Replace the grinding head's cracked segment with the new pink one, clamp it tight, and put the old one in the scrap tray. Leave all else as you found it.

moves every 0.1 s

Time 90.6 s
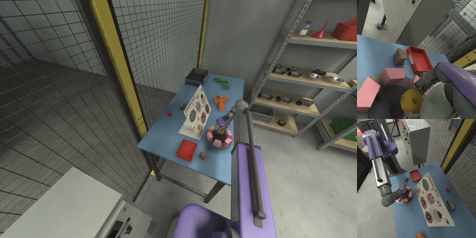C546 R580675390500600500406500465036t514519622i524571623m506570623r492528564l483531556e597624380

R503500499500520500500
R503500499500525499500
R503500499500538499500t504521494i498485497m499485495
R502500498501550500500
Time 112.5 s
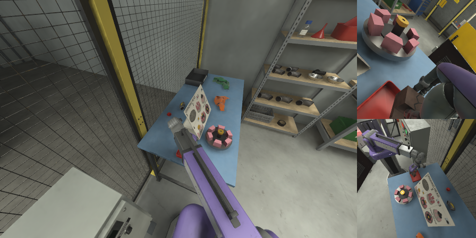C546 R521682366501600499597499476024t514524622i523563623m506564623r492528565l483531557e503629346

R489503504501498501500m500488495
R497501501i498487497r499500498
Rt504527490i498488497
hold
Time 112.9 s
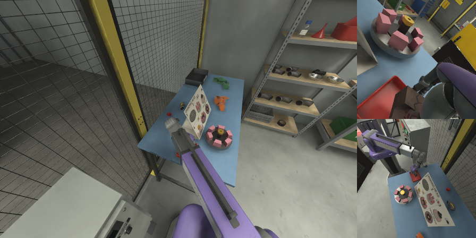C546 R518683368500600500598500478025t514524622i524563623m507564623r492529564l483531556e500630347

R501500499
R501507499t504529489
R501515499
R501521499
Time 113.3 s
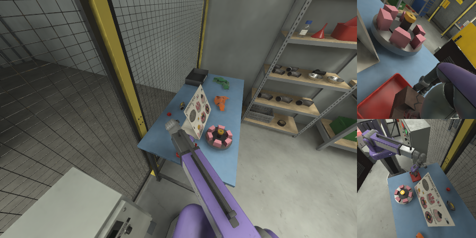C546 R518688368500600500598500478024t514524622i524563623m507564623r492529564l483531556e500633347

R501522500i497487496
R501517500
R501511499
R501505499t505532487i498484496m499486494
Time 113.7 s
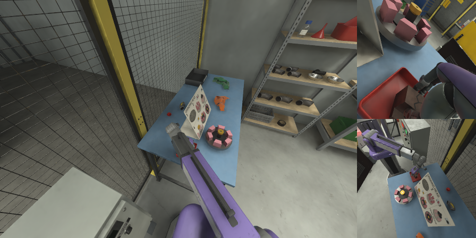C546 R518695368500600500598500478024t515525622i523564623m506564623r492529564l483531556e500640347

Rt505533486i498483495m499485493
Ri498482495
hold
Rt504527490i499486496m499488495
Rt501511497i499495499m500495498r500500499
R501499499t500499500i499500500m500501500r500501500l500501500
Ri499501500r500500499l499500500
Rm500501500r500500499l500499500
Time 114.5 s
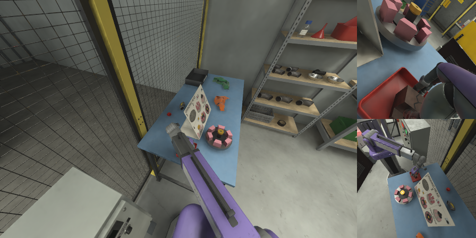C546 R518695368500600500598500478028t515522622i523565623m506565623r492529564l483531556e500640347

Rt500500499i500501500r500499500l501500500
R500498500t500498500i500503500m500503500l501500500
R500489500t500495500i500508500m500507500r500500503l500500502
R501478499t500493500i500510500m500510500l500500505
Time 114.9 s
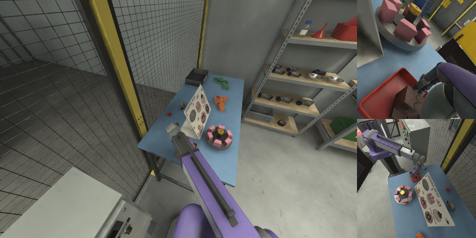C546 R518693368500600500598500478034t515520622i523569623m507569623r492528565l483531556e500639347

R502469496500499500500t500492500i501511500m500511500r499502507l500501510
R502464493500498500500t500492500i501511500m500511500r499501506l500500506
R503457489500497500500t500493500i501509500m500509500l500501508
R504453485500496500500t500497500r500501503l500501506
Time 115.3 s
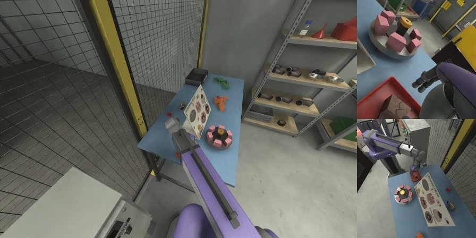C546 R518678365500600500598500481057t515511622i524583623m507582623r491530573l482531565e501626344

R504454484500496500500r500501503l500501506
R504459484500496500500r500501503l500501502
R503468487r500501502l500501502
R502478491499498499500l500501502
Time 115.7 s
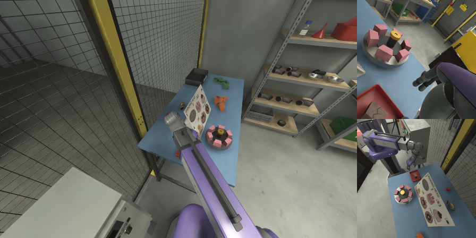C546 R520660359499600501599501486060t515510622i524585623m507585623r492531577l482532569e503611336

R502488495
R501495498500500500500
R501499499
hold
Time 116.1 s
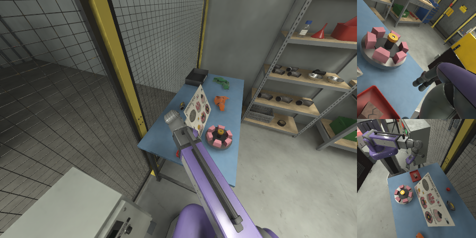C546 R520657358500600500599500487060t515510622i524585623m507585623r492532578l482532570e503609335

hold
hold
hold
hold
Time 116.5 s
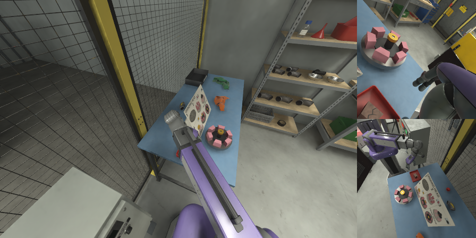C546 R520657358500600500599500487060t515510622i524585623m507585623r492532578l482532570e503609335

hold
hold
hold
hold
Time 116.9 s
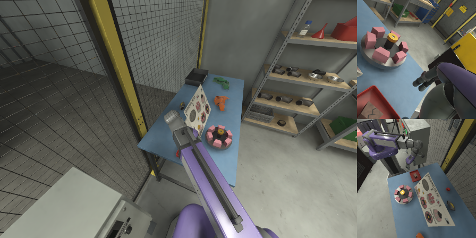C546 R520657358500600500599500487060t515510622i524585623m507585623r492532578l482532570e503609335

done
